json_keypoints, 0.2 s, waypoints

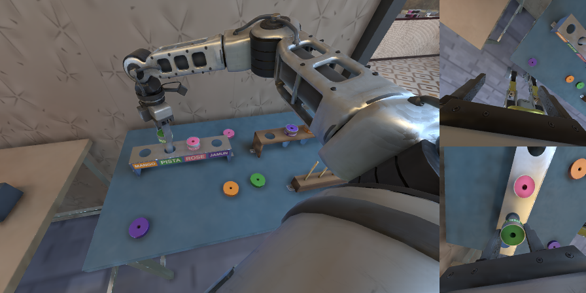R 525 -120 155, 0 0 -100, -99 -11 0, 45. L 357 188 351, 0 0 -100, 0 -100 0, 110. Base. Head -35 46. Camera 106 -46 494, 57 -40 -72, -57 -82 0
{"right": {"points": [525.4, -120.2, 274.8, 557.5, -116.7, 154.7, 492.5, -123.6, 154.9]}, "left": {"points": [357.1, 188.5, 471.2, 357.1, 123.4, 351.2, 357.0, 253.4, 351.1]}, "base": [0.0, 0.0, 0.000], "head": [-0.612, 0.801]}

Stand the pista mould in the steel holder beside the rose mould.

{"right": {"points": [524.7, -120.7, 222.8, 552.2, -117.9, 102.8, 497.2, -123.8, 102.8]}, "left": {"points": [357.2, 188.2, 471.3, 357.2, 123.2, 351.4, 357.0, 253.2, 351.3]}, "base": [-0.5, -0.1, 0.000], "head": [-0.602, 0.798]}
